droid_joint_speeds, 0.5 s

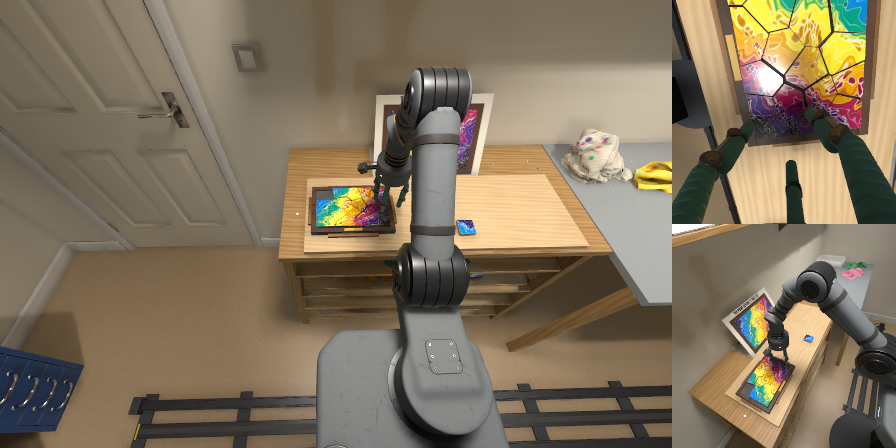R joints -1 3 42 104 -10 40 42, 595 -13 89, 0 0 -100, 81 58 0, 77. Torso joints 811. Base. Camera 12 166 814, 58 -2 -82, -3 -100 0

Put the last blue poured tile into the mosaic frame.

[0.19, 0.45, 0.01, -0.03, -0.01, 0.02, 1.01, 0.40, 0.000, 0.000, 0.000, 0.000]
